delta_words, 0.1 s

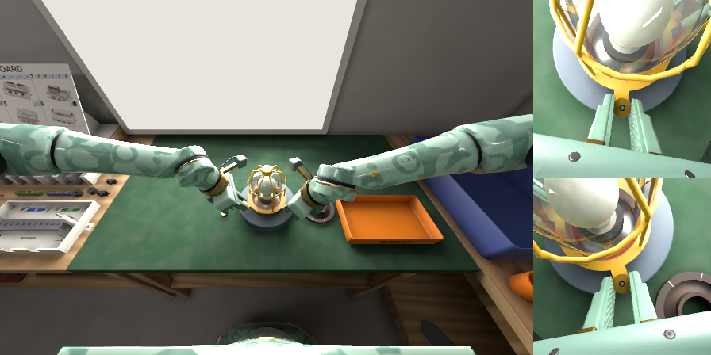R 70 456 285, -32 90 30, 65 -2 76, 19. L -72 457 295, 41 90 14, 32 0 -95, 19. Base. Head 0 49. Camera 526, 0 75 66, 100 0 0

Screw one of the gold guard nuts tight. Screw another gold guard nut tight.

R left 1 down 1 near 2 cw 21 close 19 L left 3 away 2 cw 21 close 19 B500500500
